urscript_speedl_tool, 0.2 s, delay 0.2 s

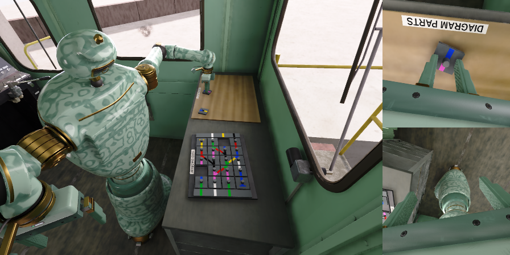R -279 412 124, 0 100 1, -93 1 -37, 110. L 74 628 1013, 1 100 -1, 29 1 96, 30. Base. Camera 662, -3 69 72, 100 5 0

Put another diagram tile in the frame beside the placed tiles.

speedl(in_tool([0.000, 0.000, 0.000, 0.00, 0.00, 0.00]), a=5) # right
rq_move(0) # right
speedl(in_tool([-0.001, 0.001, 0.003, 0.00, 0.00, 0.00]), a=5) # left
rq_move(255) # left
set_base([0.000, 0.000, 0.00])
